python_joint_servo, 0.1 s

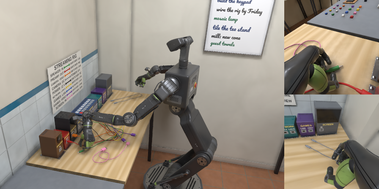R joints 44 66 -53 126 42 -60 88, 472 -208 957, 13 46 -88, 95 -31 -2, 11, tips 17 28 106, 17 65 108, 7 43 74, -10 40 66, -21 39 59. L joints 37 34 -12 53 -8 -104 147, 454 606 818, 21 42 -88, 90 -43 1, 13, tips 17 -27 106, 17 -66 108, 6 -44 74, -10 -40 66, -21 -39 59. Torso joints 442. Base. Camera -460 1618 1826, 40 -82 -42, -89 -45 4
right.servo_j([0.768, 1.146, -0.926, 2.192, 0.738, -1.056, 1.533])
right.gripper.move(0.011)
right.move_thumb(0.017, 0.028, 0.106)
right.move_index(0.017, 0.065, 0.108)
right.move_middle(0.007, 0.043, 0.074)
right.move_ring(-0.010, 0.040, 0.066)
right.move_little(-0.021, 0.039, 0.059)
left.servo_j([0.649, 0.601, -0.208, 0.921, -0.146, -1.815, 2.559])
left.gripper.move(0.013)
left.move_thumb(0.017, -0.027, 0.106)
left.move_index(0.017, -0.066, 0.108)
left.move_middle(0.006, -0.044, 0.074)
left.move_ring(-0.010, -0.040, 0.066)
left.move_little(-0.021, -0.039, 0.059)
torso.move(0.442)
base.move(0.000, 0.000, 0.000)

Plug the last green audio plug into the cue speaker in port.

right.servo_j([0.768, 1.145, -0.926, 2.191, 0.738, -1.056, 1.533])
right.move_thumb(0.017, 0.028, 0.107)
right.move_middle(0.007, 0.044, 0.074)
right.move_ring(-0.010, 0.040, 0.065)
left.servo_j([0.638, 0.590, -0.205, 0.878, -0.150, -1.767, 2.576])
left.gripper.move(0.012)
left.move_index(0.017, -0.065, 0.107)
left.move_middle(0.006, -0.043, 0.075)
left.move_little(-0.022, -0.039, 0.059)
